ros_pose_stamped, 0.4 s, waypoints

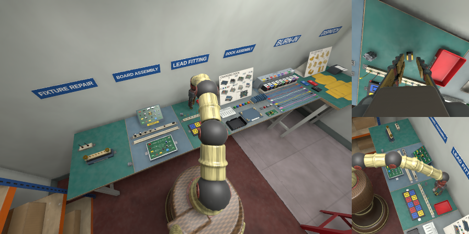R 730 -351 865, 0 -1 -100, 35 -94 0, 37. Base. Camera 48 154 1746, 55 -26 -80, -43 -90 0
pose: {position: {x: 0.7296, y: -0.3510, z: 0.8648}, orientation: {x: 0.984, y: 0.176, z: -0.003, w: 0.002}}
gripper: {position: 0.0365}
base: {forward: 0.0000, left: 0.0000, turn_left: 0.000}

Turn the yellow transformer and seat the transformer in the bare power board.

pose: {position: {x: 0.7300, y: -0.3492, z: 0.8635}, orientation: {x: 0.984, y: 0.176, z: -0.003, w: 0.003}}
